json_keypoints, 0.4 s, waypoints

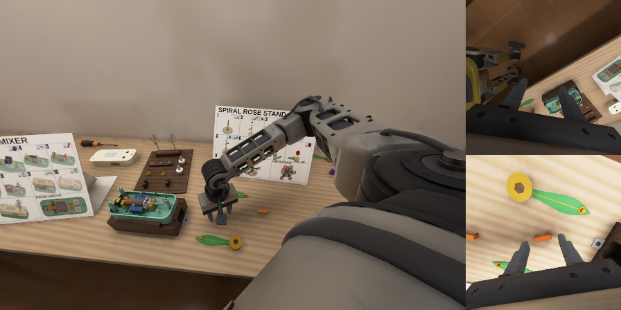R 333 -185 40, 0 0 -100, 27 96 0, 54. L 330 200 344, 0 0 -100, 100 0 0, 60. Base. Head -40 42. Camera 104 -53 548, 57 -47 -67, -64 -77 0
{"right": {"points": [333.4, -185.6, 159.9, 323.5, -221.0, 39.8, 343.4, -149.4, 40.0]}, "left": {"points": [330.4, 199.7, 463.8, 370.1, 199.7, 343.7, 290.4, 199.7, 343.8]}, "base": [0.0, 0.0, 0.000], "head": [-0.691, 0.734]}

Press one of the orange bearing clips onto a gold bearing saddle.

{"right": {"points": [333.9, -185.8, 136.4, 324.1, -221.1, 16.2, 344.0, -149.5, 16.5]}, "left": {"points": [330.5, 199.7, 463.8, 370.3, 199.7, 343.7, 290.6, 199.7, 343.8]}, "head": [-0.689, 0.734]}
